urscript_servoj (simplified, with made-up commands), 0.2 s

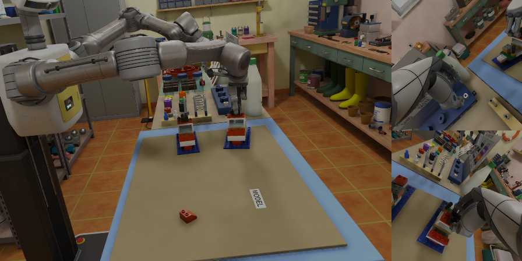R joints 91 44 -84 79 120 -50 -34, 733 -56 139, 0 0 -100, 21 98 0, 25, tips 15 30 134, 26 71 135, 6 71 135, -11 47 60. L joints 97 77 -92 115 74 -52 55, 684 273 228, 0 0 -100, -98 21 0, 44, tips 14 -21 134, 26 -81 135, 7 -81 135, -11 -44 71. Torso joints 678. Base. Camera 575 -1170 520, 0 93 -37, 99 -4 -9
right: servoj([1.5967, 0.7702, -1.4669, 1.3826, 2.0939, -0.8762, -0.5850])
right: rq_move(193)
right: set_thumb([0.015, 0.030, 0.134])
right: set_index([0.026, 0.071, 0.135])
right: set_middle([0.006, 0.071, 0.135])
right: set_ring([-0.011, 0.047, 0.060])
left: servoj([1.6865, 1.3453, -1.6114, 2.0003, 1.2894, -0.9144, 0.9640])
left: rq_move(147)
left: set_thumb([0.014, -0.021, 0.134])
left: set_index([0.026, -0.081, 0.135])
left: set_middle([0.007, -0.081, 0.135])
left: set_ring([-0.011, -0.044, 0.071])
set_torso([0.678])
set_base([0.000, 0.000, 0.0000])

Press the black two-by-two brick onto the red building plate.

right: servoj([1.5936, 0.7685, -1.4658, 1.3804, 2.0925, -0.8759, -0.5884])
right: rq_move(230)
right: set_thumb([0.019, 0.070, 0.117])
right: set_index([0.023, 0.051, 0.128])
right: set_middle([0.006, 0.050, 0.125])
right: set_ring([-0.011, 0.046, 0.061])
left: servoj([1.6864, 1.3447, -1.6114, 1.9993, 1.2900, -0.9142, 0.9633])
left: set_thumb([0.013, -0.020, 0.134])
set_base([0.000, 0.000, -0.0001])
